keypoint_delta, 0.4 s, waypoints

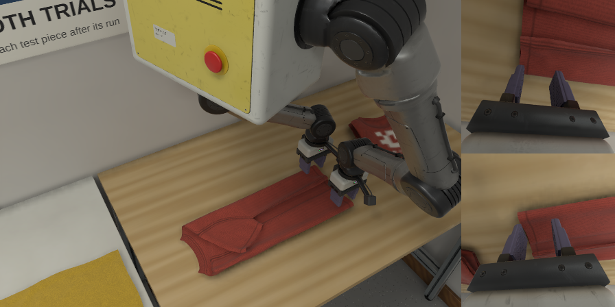R 328 949 801, -1 100 0, -86 -1 -51, 43. L 254 948 928, 0 100 0, -86 0 -50, 44. Base. Camera 998, 0 70 72, 100 0 0

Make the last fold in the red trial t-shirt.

R502529498499501500499501501 L500530502501500500502500500 B500500500
